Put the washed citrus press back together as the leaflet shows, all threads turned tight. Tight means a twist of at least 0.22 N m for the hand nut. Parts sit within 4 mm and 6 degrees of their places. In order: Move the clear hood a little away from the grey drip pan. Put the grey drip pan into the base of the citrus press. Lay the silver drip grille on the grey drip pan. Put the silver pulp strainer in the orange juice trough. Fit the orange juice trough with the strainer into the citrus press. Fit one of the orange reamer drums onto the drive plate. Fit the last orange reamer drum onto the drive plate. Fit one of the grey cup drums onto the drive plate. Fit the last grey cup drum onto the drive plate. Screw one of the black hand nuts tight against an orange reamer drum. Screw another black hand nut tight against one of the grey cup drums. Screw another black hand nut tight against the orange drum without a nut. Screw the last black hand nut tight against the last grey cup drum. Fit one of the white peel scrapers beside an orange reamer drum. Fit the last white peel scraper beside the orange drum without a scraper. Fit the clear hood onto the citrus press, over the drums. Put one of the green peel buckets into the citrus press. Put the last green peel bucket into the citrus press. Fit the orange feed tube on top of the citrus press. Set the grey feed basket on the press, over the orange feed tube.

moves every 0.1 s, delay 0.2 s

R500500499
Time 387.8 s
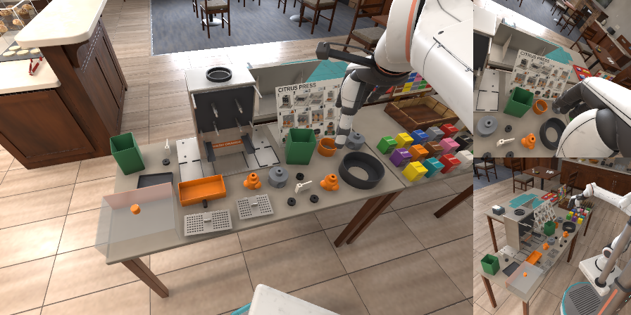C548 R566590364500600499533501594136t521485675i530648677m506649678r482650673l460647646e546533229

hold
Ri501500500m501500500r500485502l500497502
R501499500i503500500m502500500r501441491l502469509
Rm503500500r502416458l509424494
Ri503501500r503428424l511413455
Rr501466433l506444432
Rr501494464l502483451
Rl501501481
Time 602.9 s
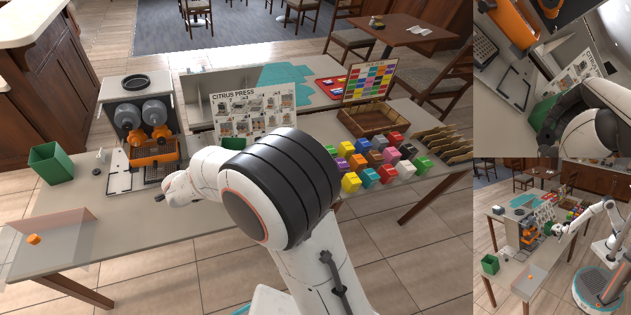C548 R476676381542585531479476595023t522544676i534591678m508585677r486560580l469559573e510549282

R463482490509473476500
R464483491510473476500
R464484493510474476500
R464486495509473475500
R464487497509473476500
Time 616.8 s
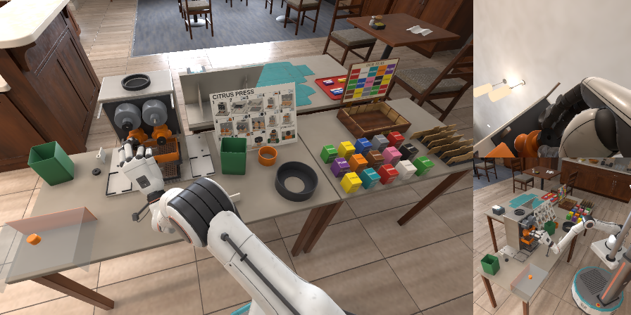C548 R407651398472501596484401497024t521543676i534590678m509587677r485561579l469559572e483598300

R500498498486502554500
R500498498486501554500
R500498499486501554500
R501498499485501554500
R501498499484501554500
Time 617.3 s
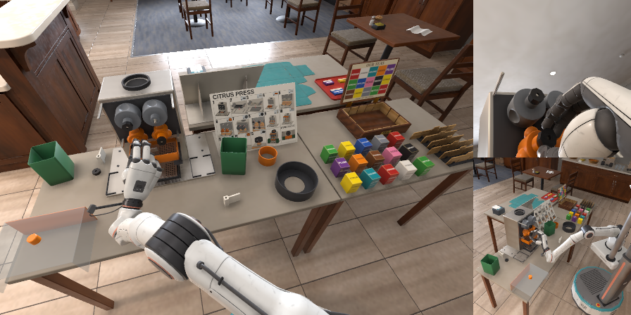C548 R407652398472499596574436521024t521542676i534589678m509587677r485561579l469559572e473611290

R501497499484500554500
R501497499484500554500
R501498499484500553500
R501497499484499553500
R502497499484499552500
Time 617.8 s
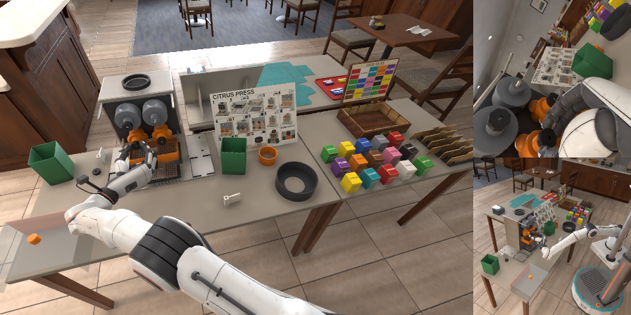C548 R407652398474498596590537525024t521542676i534589678m508587677r485561579l469559572e473596285

R502497500485498550500t505529490m500489495
R502497500485498548500
R502497500486498545500
R502497500487498542500
R503498499491498531500
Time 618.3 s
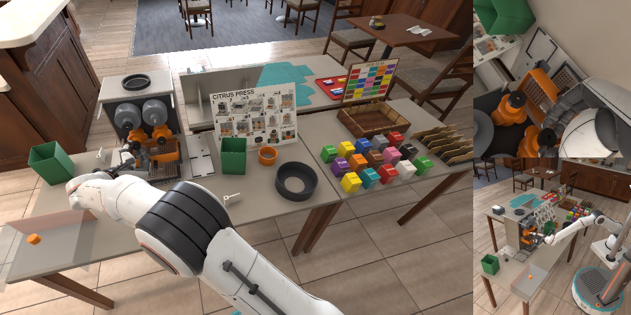C548 R407652398475498597520598507024t521543676i534589678m509587677r485561579l469559572e487569284

R503499499495498515500
hold
hold
R502499499501499498500t503522494i498488497m499491497
Rt501507498i499496499m500497499
